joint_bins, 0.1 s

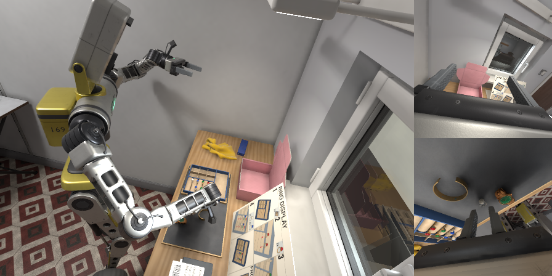R joints 41 47 -53 83 84 -88 -99, 412 -241 56, -24 34 -91, -82 -57 0, 25. L joints 63 64 -31 138 52 -53 -127, 449 148 530, 85 -52 -7, -51 -85 14, 110. Torso joints 467. Base. Camera 253 -822 903, 24 77 -60, 97 -21 12

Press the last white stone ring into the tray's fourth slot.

128 128 128 127 129 128 127 58 128 128 128 128 128 128 128 255 128 128 128 128
